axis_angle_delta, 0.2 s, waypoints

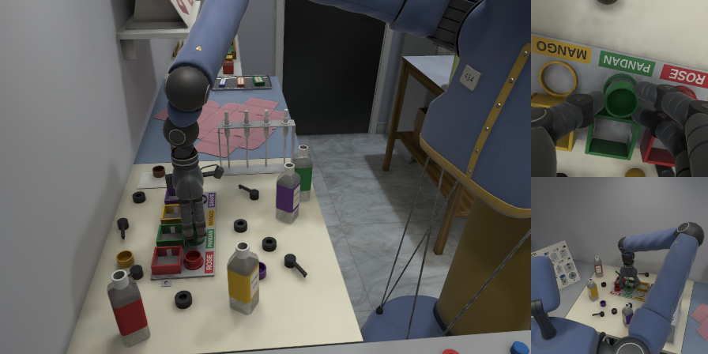R 814 -108 54, -1 2 -100, 3 100 2, 29, tips 0 -27 176, 15 26 178, -15 25 178. Base. Camera 848 684 710, -22 -80 -55, -96 26 0

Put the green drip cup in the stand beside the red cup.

position: 0.0 0.0 -1.7; rotation: -0.02 -0.95 -0.32 0.8; gripper: 1.5; thumb: 0.0 0.8 -0.2; index: 0.0 -0.6 -0.1; middle: 0.0 -0.5 -0.1
base: 0.1 0.1 0.1
